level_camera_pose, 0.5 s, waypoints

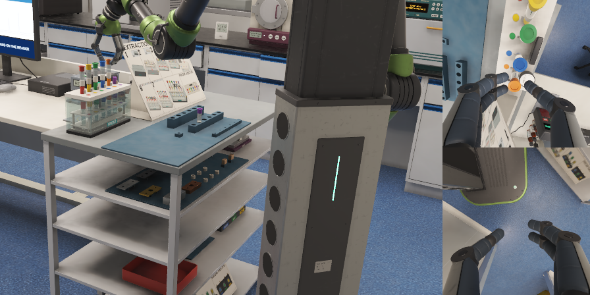R 410 722 1534, 0 100 0, -32 0 95, 39, tips 0 -29 145, 12 28 147, -12 28 147. L -369 346 1823, 0 100 0, -96 0 27, 26, tips 0 22 146, 12 -21 147, -12 -21 147. Base. Camera 1435, 2 33 94, 100 -7 0
R602681634500600500468500595039t500500500i500500500m500500500 L408586706500600500404500527026t500500500i500500500m500500500 B500500500

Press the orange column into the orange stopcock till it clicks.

R602681634500600500468500595040 L413581704500600500404500527026
